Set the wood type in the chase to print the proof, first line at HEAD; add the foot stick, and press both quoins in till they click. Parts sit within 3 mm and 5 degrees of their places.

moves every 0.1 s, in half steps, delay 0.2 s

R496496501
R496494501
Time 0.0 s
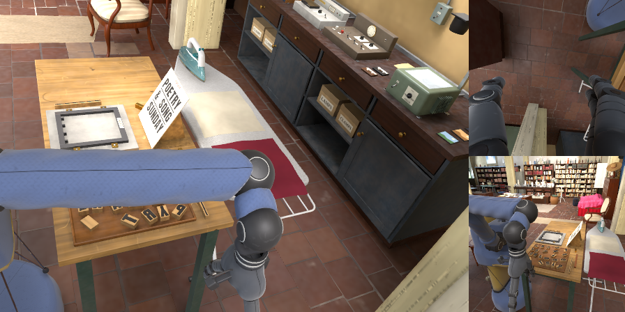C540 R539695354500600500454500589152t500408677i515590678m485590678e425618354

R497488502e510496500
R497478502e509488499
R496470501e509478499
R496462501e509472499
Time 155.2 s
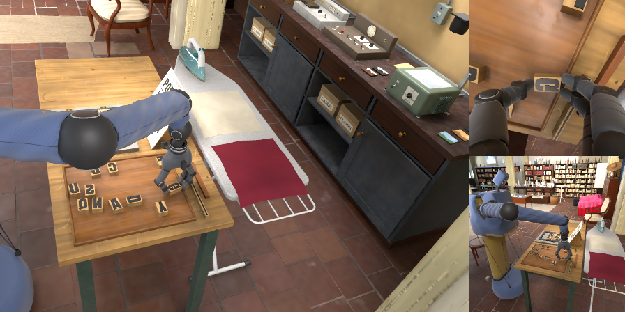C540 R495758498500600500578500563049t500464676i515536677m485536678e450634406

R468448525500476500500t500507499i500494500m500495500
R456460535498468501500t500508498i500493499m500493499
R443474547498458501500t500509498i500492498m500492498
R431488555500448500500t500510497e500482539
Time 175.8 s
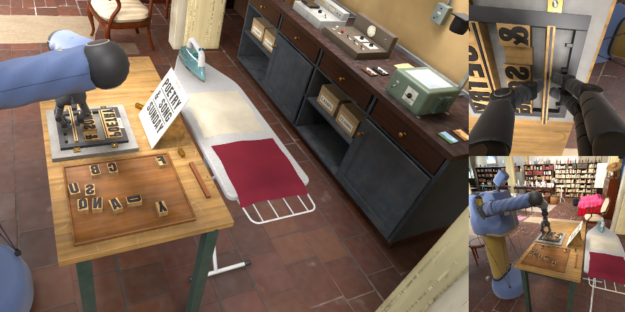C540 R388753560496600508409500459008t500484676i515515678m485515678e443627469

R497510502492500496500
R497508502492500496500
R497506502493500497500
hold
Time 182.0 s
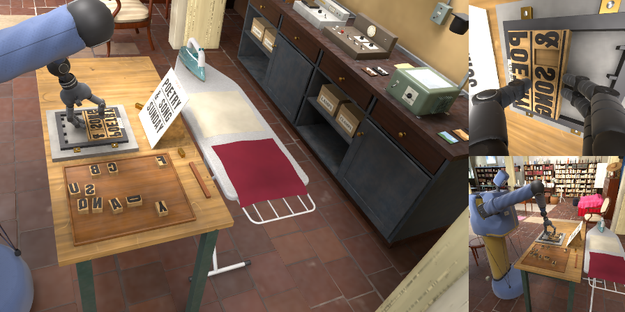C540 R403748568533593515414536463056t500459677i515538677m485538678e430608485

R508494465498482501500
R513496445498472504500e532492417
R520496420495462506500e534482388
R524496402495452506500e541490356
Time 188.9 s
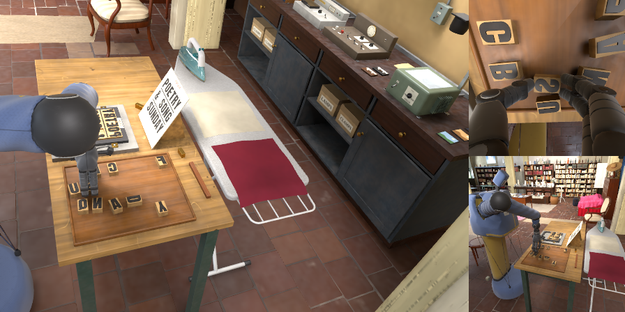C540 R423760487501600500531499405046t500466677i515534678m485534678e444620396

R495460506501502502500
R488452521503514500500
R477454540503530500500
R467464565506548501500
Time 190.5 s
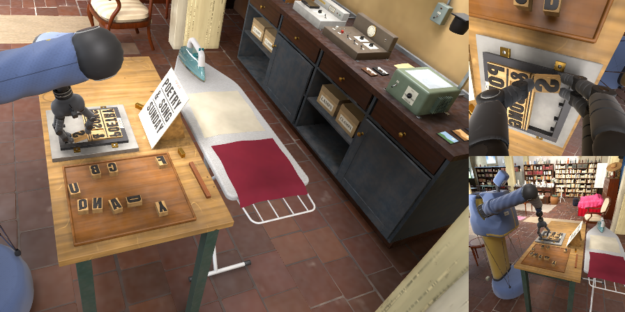C540 R397748544519598508412520457046t500466677i515534678m485534678e441614463

R497498502502502499500
hold
hold
R500508503498498501500
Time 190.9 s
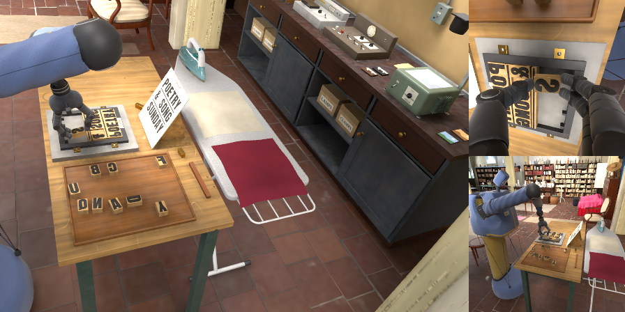C540 R397748545520598508410521461046t500466677i515534678m485534678e440614466

R500518503497496500500
R501522502497498500500
R501516502
R501512502
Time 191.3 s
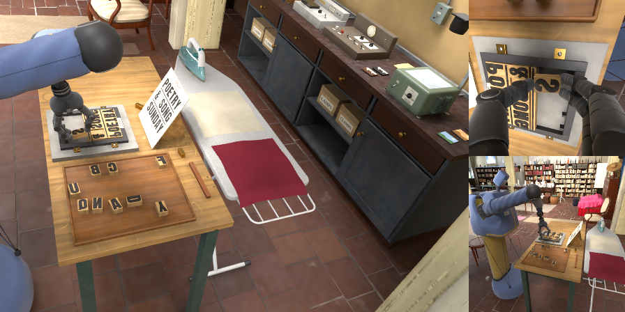C540 R397751546519598507411521460046t500466677i515534678m485534678e441617467

R500510503
hold
R498500501
R497500500
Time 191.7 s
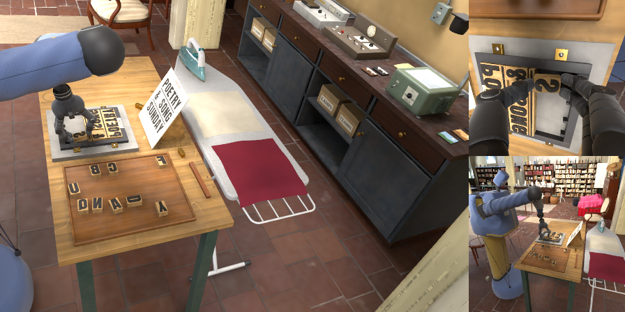C540 R398754546519598507411521460046t500466677i515534678m485534678e441619468

hold
hold
hold
Rt500505499i500496499m500496499
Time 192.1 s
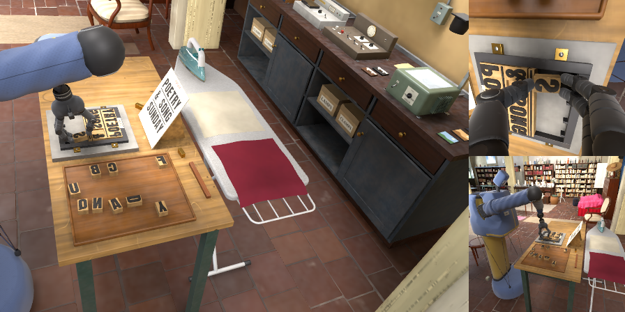C540 R398754546520598507411521460046t500466677i515534678m485534678e441619468

Rt500499500i500499500m500499500
Rt500498500i500502500m500502500
R498500501t500498500i500503500m500503500
Rt500498500i500503500m500504500
Ri500502500
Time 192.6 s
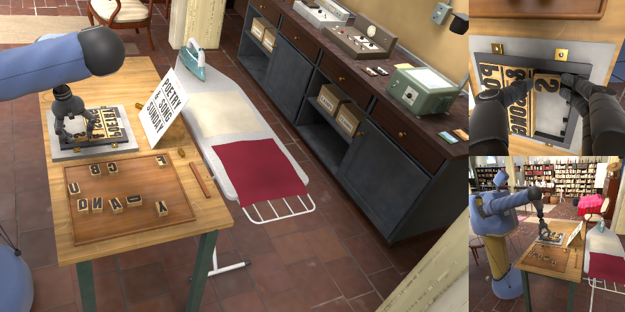C540 R398754546520598507411521460051t500463677i515537678m485537678e441619468

Rt500498500m500501500
hold
R500498503t500498500
R505498504
R509498506t500497500
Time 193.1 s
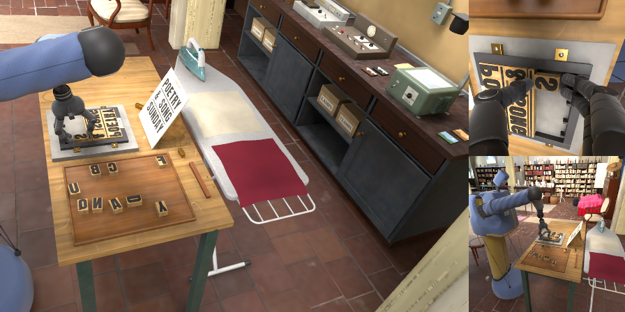C540 R398754546519598507411521460053t500463676i515538678m485538678e441619468

R509498506
R506496505t500493501
R498494501t500499501
R493488500t500501500
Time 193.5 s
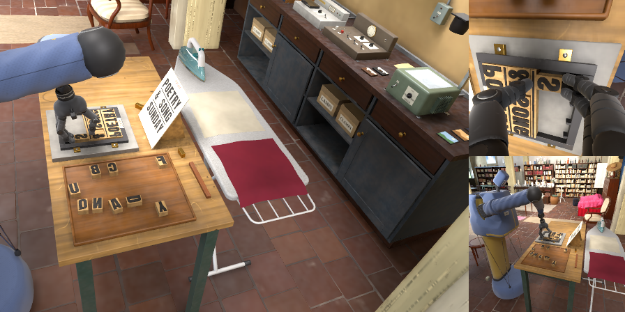C540 R400754547519598507411520460057t500460676i515539678m485539679e442619467

R492482499i500498500
R492480499i500499500
R494482499
R498484497500496500500m500499500
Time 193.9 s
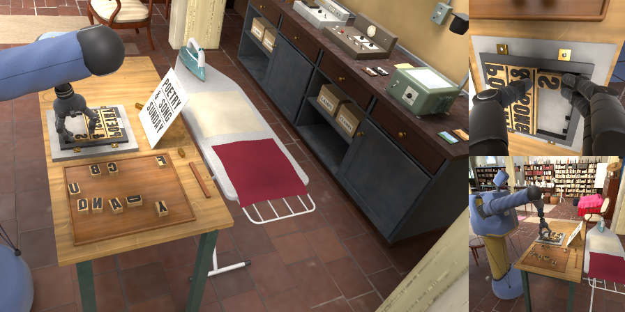C540 R399751546519598507411521460055t500461676i515538678m485539679e441617466

R500486490498490501500e504488475
R504488471498478504500e512492448
R510492444498458504500e523500408
R515496421496442505500e530508376
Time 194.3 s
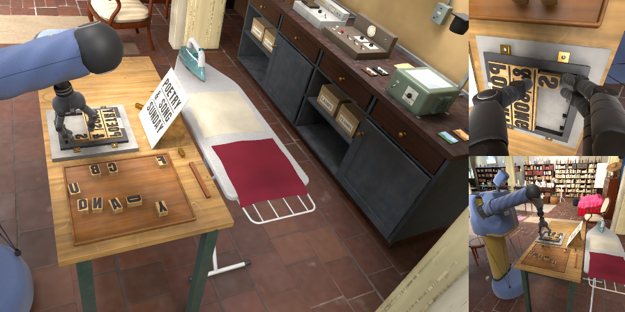C540 R399748543518598508414519452054t500461676i515538678m485538679e442614461

R519498406495432506500e526512360
R520498403493428507500e520516354
R519498401492424506500e511512358
R519498401491422504500e502508364
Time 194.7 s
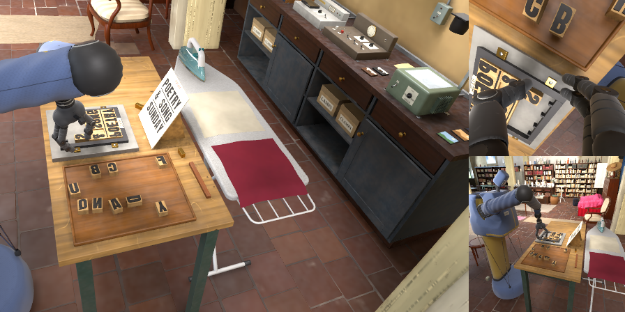C540 R403748524509599511446514417054t500461676i515538678m485538679e446616433

R520498400490422502500e495506374
R522498399490422502500e487504384
R520500400488424501500e485500398
R519506406489426498500e487506412
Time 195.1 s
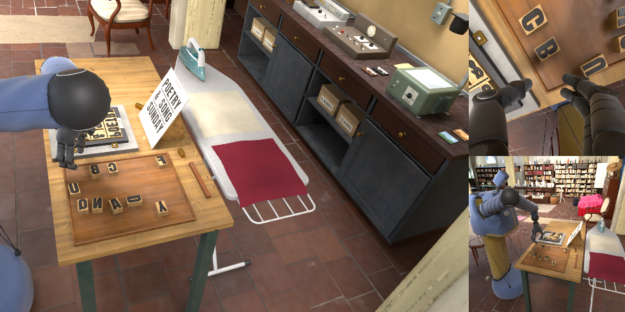C540 R408748499500600507507507400054t500461676i515538678m485538679e445616406

R516512418490434497500e488510428
R512516440493454497500e492512450
R506512467494472499500
R500506486
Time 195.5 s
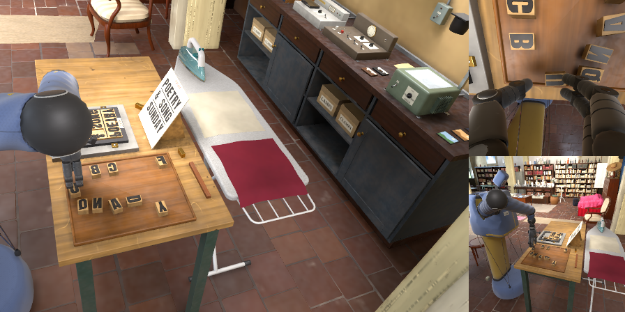C540 R411751483500600502547502412054t500461676i515538678m485538679e442618391

hold
R498498501499500498500
hold
R497500500t500498500i500501499m500501499
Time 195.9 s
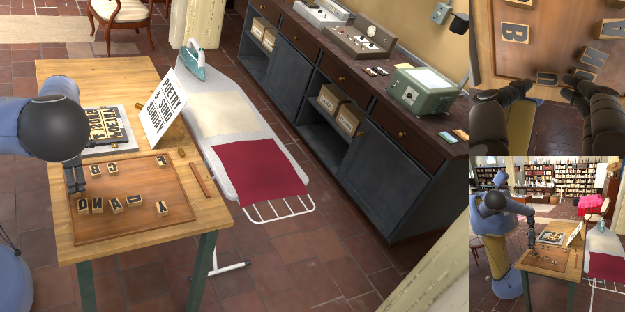C540 R412752482500600500550500414054t500461676i515538678m485538679e442618390

R497508500500502500500
R498518501499504498500i500501500m500501500
R498526501
R500528503
